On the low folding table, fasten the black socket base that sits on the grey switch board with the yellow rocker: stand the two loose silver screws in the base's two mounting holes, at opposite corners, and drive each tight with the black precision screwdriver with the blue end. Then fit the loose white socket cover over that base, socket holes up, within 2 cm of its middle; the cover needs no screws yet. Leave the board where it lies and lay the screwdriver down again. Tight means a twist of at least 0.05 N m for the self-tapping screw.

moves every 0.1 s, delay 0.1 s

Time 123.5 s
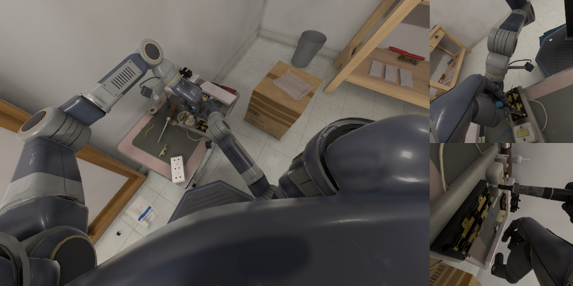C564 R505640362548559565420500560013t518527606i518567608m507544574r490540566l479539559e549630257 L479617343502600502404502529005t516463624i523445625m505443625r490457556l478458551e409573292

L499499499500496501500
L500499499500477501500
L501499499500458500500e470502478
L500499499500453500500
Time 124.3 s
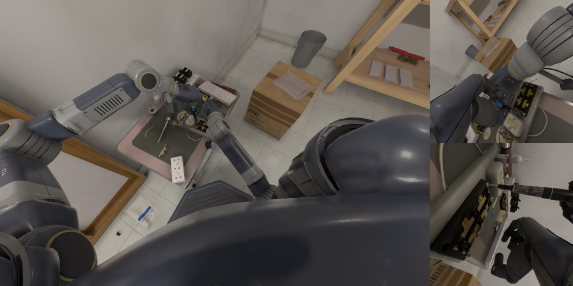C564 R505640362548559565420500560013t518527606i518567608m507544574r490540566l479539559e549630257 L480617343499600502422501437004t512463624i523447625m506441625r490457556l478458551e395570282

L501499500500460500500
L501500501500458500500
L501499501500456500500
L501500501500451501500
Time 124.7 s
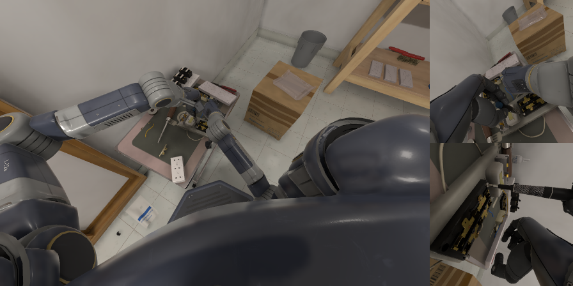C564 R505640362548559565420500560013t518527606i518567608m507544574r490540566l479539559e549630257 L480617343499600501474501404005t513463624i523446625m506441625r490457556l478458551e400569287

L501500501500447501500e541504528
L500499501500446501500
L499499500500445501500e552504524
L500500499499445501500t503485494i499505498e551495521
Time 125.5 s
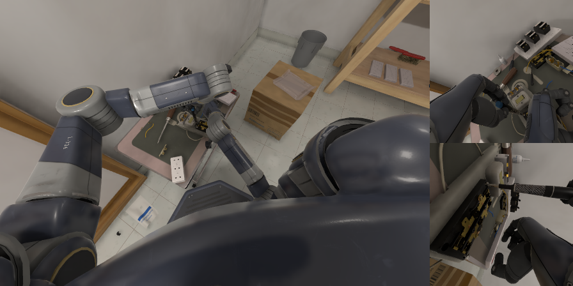C564 R505640362548559565420500560013t518527606i518567608m507544574r490540566l479539559e548630257 L479616344498600499585502447004t514463624i524446625m506441625r490457556l478458551e431566302

L499500498499500500500t501490497i499503499m500508497
Le499497500
L500501499
L500502500500505500500e497490501
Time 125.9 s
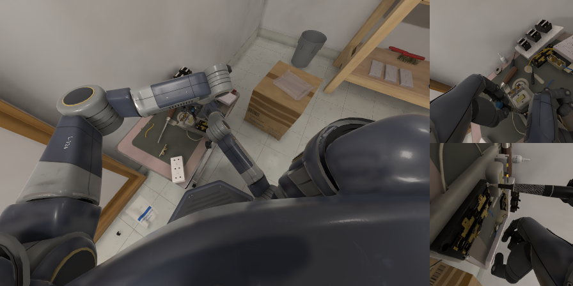C564 R505640362548559565420500560013t518527606i518567608m507544574r490540566l479539559e549630257 L479617343498600499585501447005t514464624i524446625m506442625r490457556l478458551e431566302

L501502500500525500500e480485497
L500502499500545499500t502487496i499504499e461484490
L500502497499553499500t501486495i499505498m500508496e452494483
L500502496499554500500t500484494i498507497m500508496
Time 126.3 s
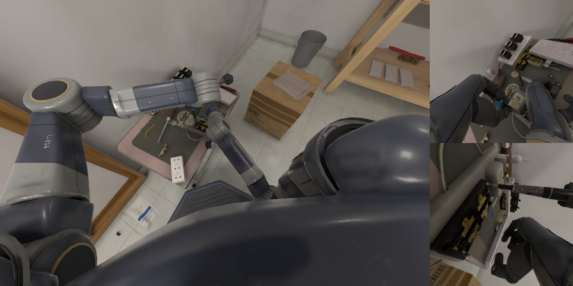C564 R505640362548559565420500560013t518527606i518567608m507544574r490540566l479539559e548630257 L480617344497600500544501410005t517463624i524445626m506443625r490457556l478458551e417560299

L500502497500555500500
L500502497500554499500t498485494e455499471
L500502497500549499500
L499502498500544500500e475497480
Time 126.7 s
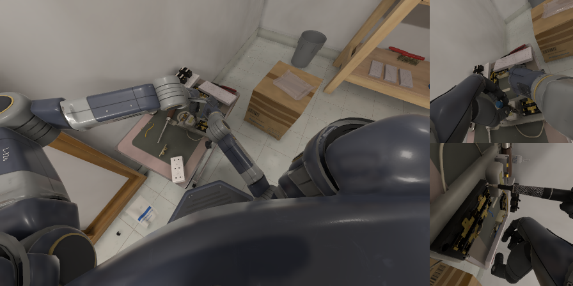C564 R505640362548559565420500560013t518527606i518567608m507544574r490540566l479539559e548630257 L480617343498600501468500405004t517463624i524445625m505443625r490457556l478458551e399559288

L499502498500540500500
L499502499500537499500
L499502499500536499500
L499501499500536499500t497485495
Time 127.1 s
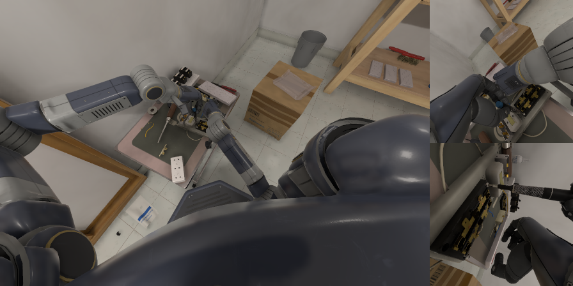C564 R505640362548559565420500560013t518527606i518567608m507544574r490540566l479539559e548630257 L480617343499600502422501438004t517463624i523445625m505443625r490457556l478458551e395561283

L499501499500538499500
L500501499500540500500e517530509
L500502499500545500500
L499502499499550500500
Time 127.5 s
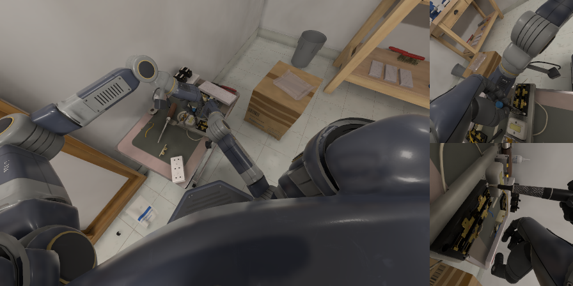C564 R505640362548559565420500560013t518527606i518567608m507544574r490540566l479539559e548630257 L479617343501600503400501494004t517463624i523445625m505443625r490457556l478458551e401571287

L500501498499540500500
L501501498500519500500
L500501499500505500500t496485495
hold
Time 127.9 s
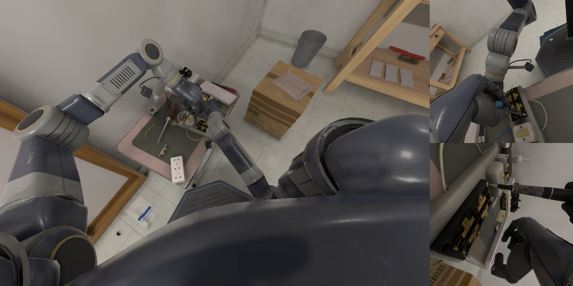C564 R505640362548559565420500560013t518527606i518567608m507544574r490540566l479539559e548630257 L479617343502600502404501529004t516463624i523445625m505442625r490457556l478458551e409571292

hold
hold
L500501499
hold
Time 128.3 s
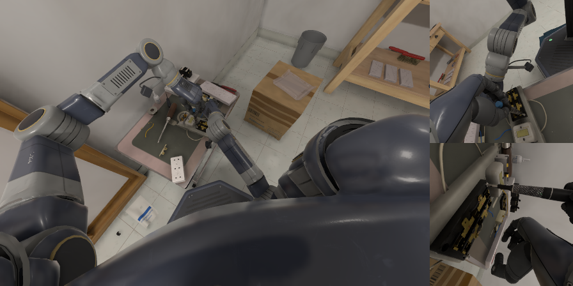C564 R505640362548559565420500560013t518527606i518567608m507544574r490540566l479539559e548630257 L479617342502600502404501529004t515463624i523445625m505442625r490457556l478458551e409571292

L500500499
L500499499
L500499499500486500500
L501499500500464501500e474503481
L501499499500454501500
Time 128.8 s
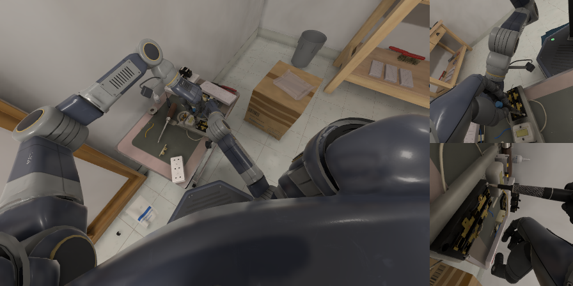C564 R505640362548559565420500560013t518527606i518567608m507544574r490540566l479539559e548630256 L479617342501600502401501513004t513463624i523446625m506441625r490457556l478458551e403572288

L501499499501455500500e474493480
L501499499501457499500t502485494i499504498
L502499499500459499500
L502499499500461500500e496491499
